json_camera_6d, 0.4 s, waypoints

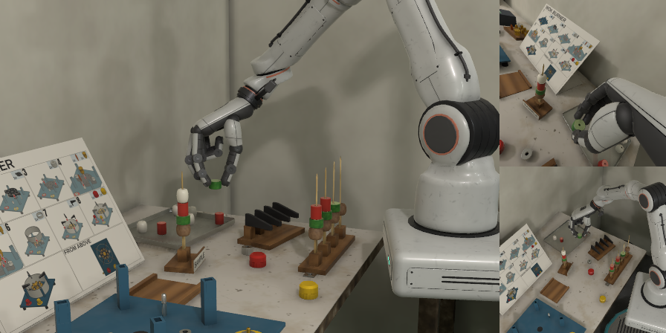R -79 26 1609, 0 100 0, -100 0 -8, 21, tips 21 45 177, 34 87 178, 9 87 178, -14 58 86, -31 57 78. Base. Camera 522, 0 -98 -21
{"arm": {"position": [-0.079, 0.026, 1.609], "rotation": [0.075, 0.001, -0.997, -0.997, 0.001, -0.075], "gripper": 0.021, "thumb": [0.021, 0.045, 0.177], "index": [0.034, 0.087, 0.178], "middle": [0.009, 0.087, 0.178], "ring": [-0.014, 0.058, 0.086], "little": [-0.031, 0.057, 0.078]}, "base": [0.000, 0.000, 0.000]}

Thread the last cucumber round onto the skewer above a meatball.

{"arm": {"position": [0.005, -0.021, 1.600], "rotation": [0.363, -0.031, -0.931, -0.928, 0.077, -0.364], "gripper": 0.006, "thumb": [0.022, 0.051, 0.176], "index": [0.033, 0.082, 0.177], "middle": [0.009, 0.087, 0.177], "ring": [-0.015, 0.058, 0.086], "little": [-0.030, 0.057, 0.079]}, "base": [0.000, 0.000, 0.000]}
